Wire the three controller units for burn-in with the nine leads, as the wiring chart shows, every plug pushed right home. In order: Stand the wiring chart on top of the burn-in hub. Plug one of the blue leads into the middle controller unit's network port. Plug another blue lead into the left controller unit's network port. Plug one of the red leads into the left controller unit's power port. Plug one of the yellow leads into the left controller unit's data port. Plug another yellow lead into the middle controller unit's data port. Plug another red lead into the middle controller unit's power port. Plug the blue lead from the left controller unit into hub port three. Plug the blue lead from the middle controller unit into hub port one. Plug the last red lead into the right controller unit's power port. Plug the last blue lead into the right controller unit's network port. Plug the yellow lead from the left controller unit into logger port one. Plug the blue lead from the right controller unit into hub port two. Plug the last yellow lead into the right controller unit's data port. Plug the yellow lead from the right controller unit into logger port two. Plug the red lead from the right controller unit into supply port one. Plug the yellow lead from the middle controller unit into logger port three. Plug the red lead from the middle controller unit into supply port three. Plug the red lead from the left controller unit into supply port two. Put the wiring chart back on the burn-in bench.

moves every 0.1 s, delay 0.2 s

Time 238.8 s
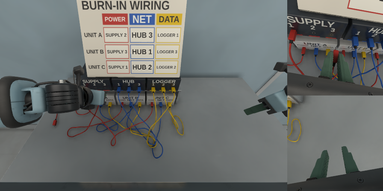C548 R596586309490595529594500534030e645539231 L454597338505572569600499494011e377548277 E500548

L500504507500496500500
hold
hold
hold
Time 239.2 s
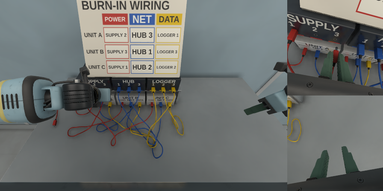C548 R596586309489595529594500534030e645539231 L454599340500572569600500500011e381550280 E500548

L499501502
L498501503499500501500
L497500505
L497500508499500500500
L497501509499500500500
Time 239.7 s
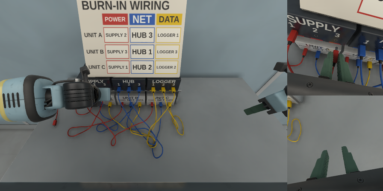C548 R596586309489595529594500534030e645539231 L453599342500573569600501500011e381550280 E500548

L498500508
L499500508
L500500508e503496502
L500500506
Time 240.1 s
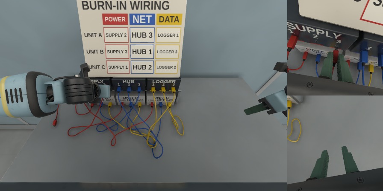C548 R596586309489595529594500534030e645539231 L452599345500573568600501500011e381549280 E500548

L500500504
L500500504
hold
hold
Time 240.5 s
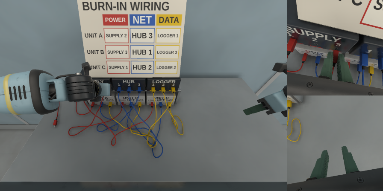C548 R596587310490595529594500534030e645540231 L452600347500574568600501500011e382549281 E500548

L500500504
L500500506
L500500509
L500500512
L500500512
L500500510
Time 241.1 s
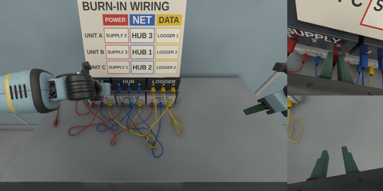C548 R596587310489595529594500534030e645540231 L452600348500574567600501500011e382549282 E500548

hold
hold
L500500507
L500500504
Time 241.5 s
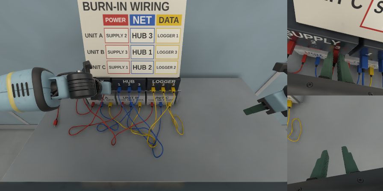C548 R596587310490595529594500534030e645540232 L452600349500574567600501500011e383549283 E500548

L500500503
L500500503501500500514
hold
hold
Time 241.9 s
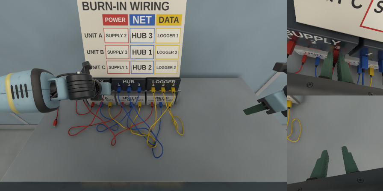C548 R596587309489595529594500534030e645540231 L452600349499574568600501500019e382549282 E500548

hold
hold
hold
hold
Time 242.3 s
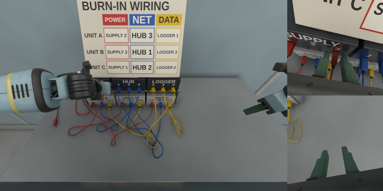C548 R596587309489595529594500534030e645540231 L452600349500573568600501500025e382549282 E500548

L500496498
L500492495
L500486491500503500500
L498483488499507500500
L493482486499513500500
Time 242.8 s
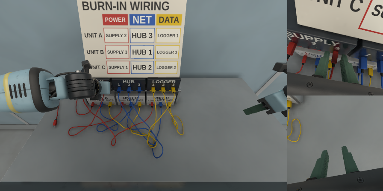C548 R596587309489595529594500534030e645540231 L452597347500573568600501499025e381548281 E500548

L488485487498519500500
L481491490497523501500e469488466
L476497493498525501500e472490464
L475500494498525501500e476492465
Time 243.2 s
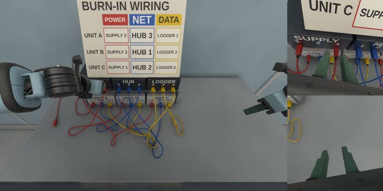C548 R596587309489595529594500534030e645540231 L447590341518575563596501472025e370543269 E500548

L476500495498524501500e482493471
L476501496498524501500e488496478
L476502496498524501500e490500481
L476500496499524501500e494500487
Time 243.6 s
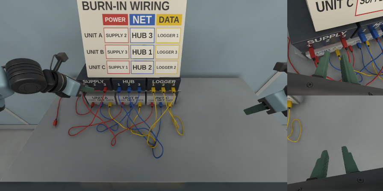C548 R596586309489595529594500534030e645540231 L438590339536577552582501442025e362540256 E500548

L475502495499524502500
L474502495499525502500
L474501494499527502500
L473501494499528502500
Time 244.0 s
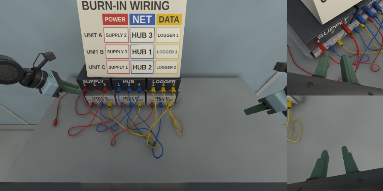C548 R596586309489595529594500534030e645540231 L426590337551579535556501417025e360541252 E500548

L472501494499529502500
L472502495499529502500
L473503495500528503500
L473505495500528503500e511499520
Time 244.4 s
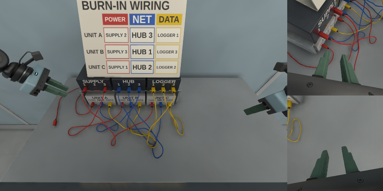C548 R596586309489595529594500534030e645540231 L414590334559580510516500401025e362542256 E500548

L475509495500528503500e513499522
L478514496500528503500e515502523
L480521497501529503500e517503524
L482523498501529503500e519504524
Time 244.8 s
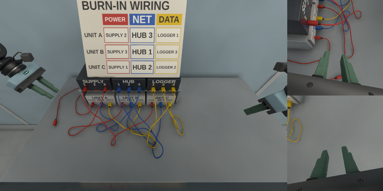C548 R596586309490595529594500534030e645540231 L402593332555582485474500403025e367543265 E500548

L483524497501528503500e518506521
L483525497501528503500e518508520
L483525497502529502500e517509518
L484525497502528502500e516508515
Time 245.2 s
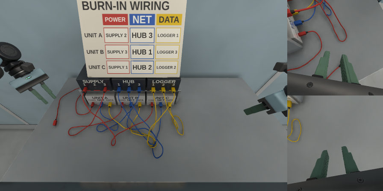C548 R596586309490595529594500534030e645540231 L394604330542584465436500423025e375545275 E500548

L487525497502525502500
L491525497502522502500
L494524497501518501500
L498520498501514501500
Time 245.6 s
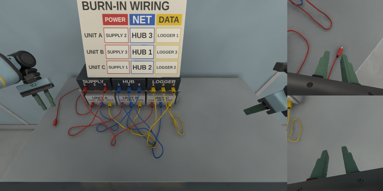C548 R596587309490595529594500534030e645540231 L388615329523586454411500455025e381550280 E500548

L500514499501509501500
L500509499501505500500
hold
L500501500
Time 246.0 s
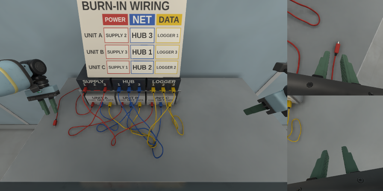C548 R596587309489595529594500534030e645540231 L387623328514586451404500473025e383552281 E500548

hold
hold
L500504498
L499508495
L499513492
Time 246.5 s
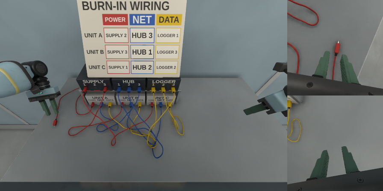C548 R596587309489595529594500534030e645540231 L387623328513587452404500473025e382553281 E500548

L499517491500499500500
L500517491
L501514492
L502510495
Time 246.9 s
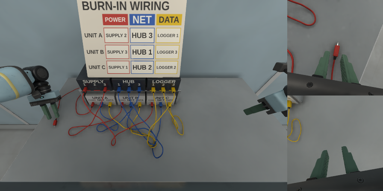C548 R596587309489595529594500534030e645540231 L387630324514587452404500473025e380556278 E500548

L501506497
L500503498
hold
L500501499500500500475
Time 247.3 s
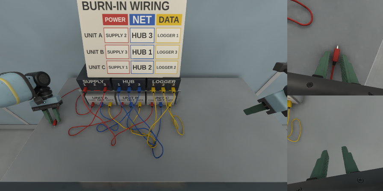C548 R596587309489595529594500534030e645540231 L387633322514587452404500473025e379557277 E500548

hold
hold
hold
hold
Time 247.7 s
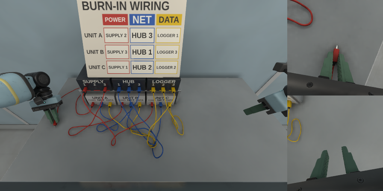C548 R596587309489595529594500534030e645540231 L387633322514587452404500473011e379557277 E500548

hold
L499498499
L499494499e498494501
L500487500500499500500
L501481500500498500500
L502476500499494500500
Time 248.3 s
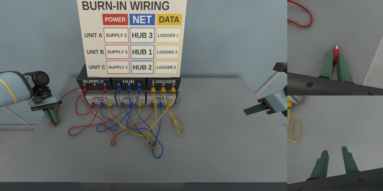C548 R596586309489595529594500534030e645540231 L387630322514587452404500472011e378554277 E500548

L502474499499489500500
L504473498500484500500
L506472498500479500500
L507472498500475500500e484487482
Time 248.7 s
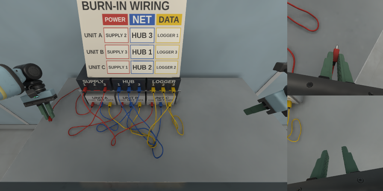C548 R596586309489595529594500534030e645540231 L389617322523587456412500453011e374550273 E500548

L508473497500474499500e483487480
L508472497500473499500e483489477
L507472497500473499500e484490476
L507472498500473500500
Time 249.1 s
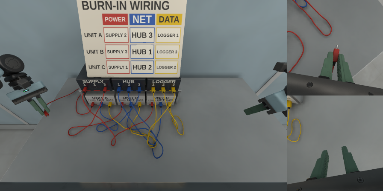C548 R596586309489595529594500534030e645540231 L392607321537587467433500425011e366544264 E500548

L509474497500472500500
L511476499500472499500
L514481501500473499500
L518487504500473500500
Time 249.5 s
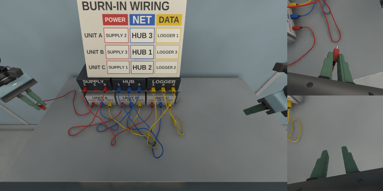C548 R596587309489595529594500534030e645540231 L396594320548587488475500403011e360541252 E500548

L522493506500473500500
L525497508500473499500
L527499509500473499500
L528500509500473500500
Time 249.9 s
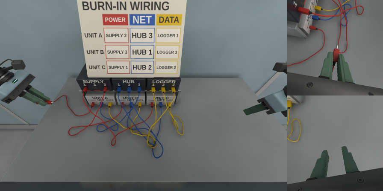C548 R596587309489595529594500534030e645540231 L405591323549587506511500401011e357541246 E500548

L527500509500472500500e499496498
L527500509500472499500e501495503
L528499510500473499500
L528500510500473500500
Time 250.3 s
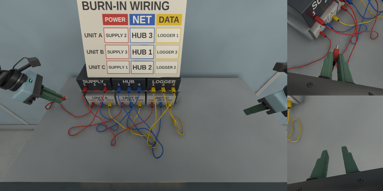C548 R596586309489595529594500534030e645540231 L417591327543587525551500414011e357539245 E500548

L527500509500472500500
L527500509500472500500
L527501509500473500500
L525505509501472499500
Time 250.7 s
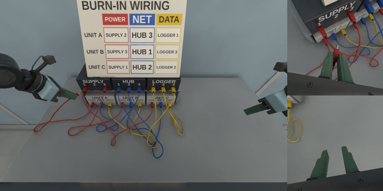C548 R596586309490595529594500534030e645540231 L429591331528587540581500442011e361538254 E500548

L522509508501472499500e520498532
L518513509500475499500
L513515511500478500500
L508515512500482500500
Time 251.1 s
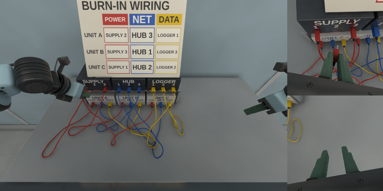C548 R596586309490595529594500534030e645540231 L439595335511587549598500479011e369538268 E500548

L504511512500487500500
L502507509500493500500
L501503506500497500500
L500501503
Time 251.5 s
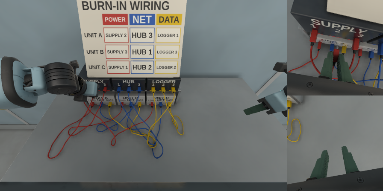C548 R596586309490595529594500534030e645540231 L442600340500587550600500499011e375540275 E500548

hold
hold
L498500502
L497499504
L496499506499499499500
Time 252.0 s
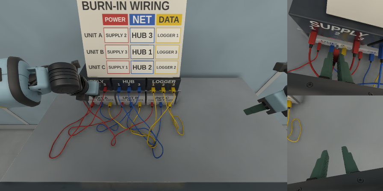C548 R596586309489595529594500534030e645540231 L442601341500587550600500500011e376541276 E500548

L496499508
L497499509
L499500509
L500500509
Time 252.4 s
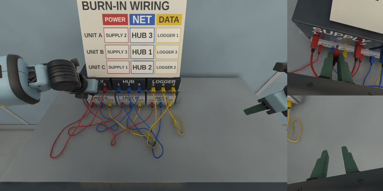C548 R596586309489595529594500534030e645540231 L440600344500587549600500501011e376541276 E500548

L500500510e505496505
L499500511
L499500513
L499500512
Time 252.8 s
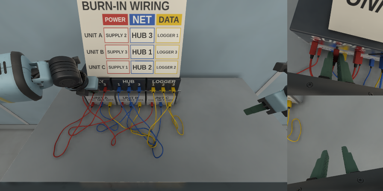C548 R596586309490595529594500534030e645540231 L440600347500588548600500500011e378540278 E500548

L499499511
hold
hold
L499499507
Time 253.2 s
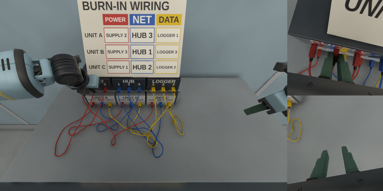C548 R596586309489595529594500534030e645540231 L440600348500588547600499500011e378540279 E500548

L499499504
L499499503
L499499503502500500515
L499499504501500500514
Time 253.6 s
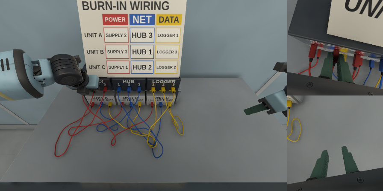C548 R596586309489595529594500534030e645540231 L440600347500588548600500500011e378540278 E500548

L500500502
hold
hold
hold
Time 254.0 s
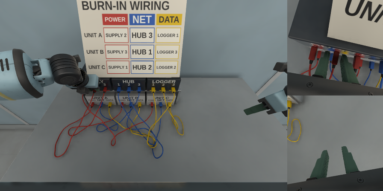C548 R596586309489595529594500534030e645540231 L440600348500588548600500500025e378540278 E500548

hold
L500497498500500500535
L500493495
L499486490500501500500
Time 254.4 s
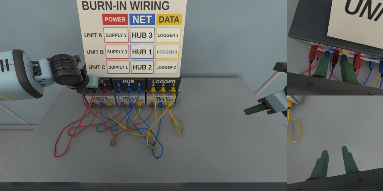C548 R596586309489595529594500534030e645540231 L440600348500588548600500500025e378540278 E500548

L496482485499502500500
L491481480498503500500
L484483476497505501500
L476487473496507501500
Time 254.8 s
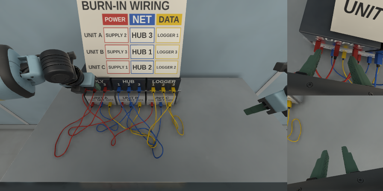C548 R596586309489595529594500534030e645540231 L438592341502588547600499497060e374537273 E500548

L469492471495508501500
L464496469494509501500
L462497468494510501500
L462497468494510501500
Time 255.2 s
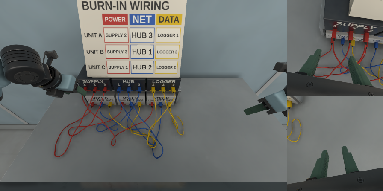C548 R596586309489595529594500534030e645540231 L425588329506591541599500485060e363536258 E500548

L463497469495509502500
L467497472495508502500
L472497476495507501500
L480498483497505500500
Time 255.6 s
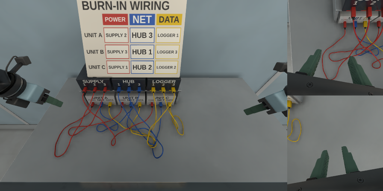C548 R596586309489595529594500534030e645540231 L409586315509594533596501471060e355538238 E500548

L488499490498503500500
L494500496
hold
hold
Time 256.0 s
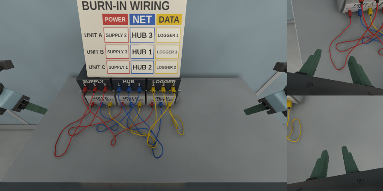C548 R596586309489595529594500534030e645540231 L403586310511595529594500466060e354539231 E500548

hold
B504502500
B515507500
B529513500
B540518501
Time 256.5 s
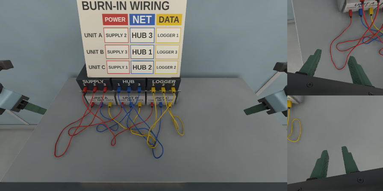C548 R596586310489595529594500534030e644540233 L403586310511595529594500466060e353539233 E500548

B545520501
B543519501
L501499498 B533515500
B519508500
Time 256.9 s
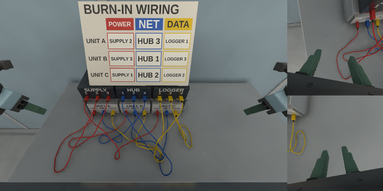C548 R596586309490595529594500534030e644539232 L403586310511595529594500466060e353539232 E500548

hold
hold
hold
hold
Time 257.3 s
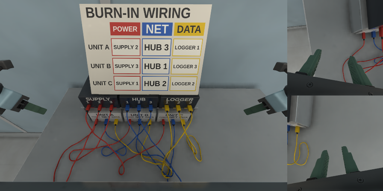C548 R596586309490595529594500534030e645539230 L403586310511595529594500466060e354539230 E500548

hold
hold
hold
hold
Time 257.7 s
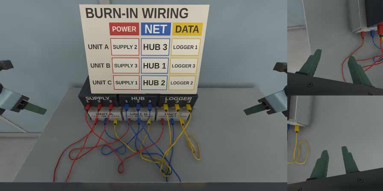C548 R596586309490595529594500534030e645539230 L403586310511595529594500466060e354539231 E500548

hold
hold
R498498503501498502526 L502498503501502498496
R495496506502495504500 L506496506502506496500
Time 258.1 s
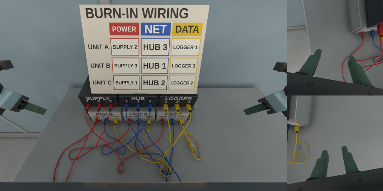C548 R596586309489595529594500534030e645540231 L403586310511595529594500466060e354539231 E500548

R490493511503490507500 L510493511503511493500
R485490515504485511500 L514490516504515489500
R482487519505482514500 L517487520505518486500
R480486522505480516500 L520486522505520484500
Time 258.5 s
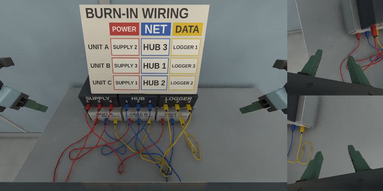C548 R592583314475592531588508548056e645539232 L407583314526592530587491452056e354539232 E500548

R479485523503479517500 L521485523504521483500
R479485523502479517500 L520485524502521483500
R479485524500479517500 L520485524500521483500
R479485523498479518500 L521485523499521483500
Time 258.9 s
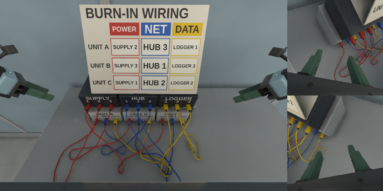C548 R583576324444580523564524573056e642539241 L416576325556580522564475427056e356539242 E500548

R479484523497479518500e480500547 L521485523498521483500
R479484523496479517500e474501549 L521485523496521484500e526501549
R478486520495481515500e470503550 L521486521495520485500
R478489517494483513500 L521488519494518487500
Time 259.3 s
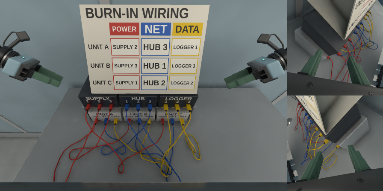C548 R575570333423564501534539586056e634539262 L424570334576564501534462414056e365540262 E500548

R480491512495487509500 L520492513495514490500
R482494508497491506500 L518494508496509493500
R487497503498495504500e487508513 L513497503498505496500
R492500500499498502500e494508506 L509499501499502498500
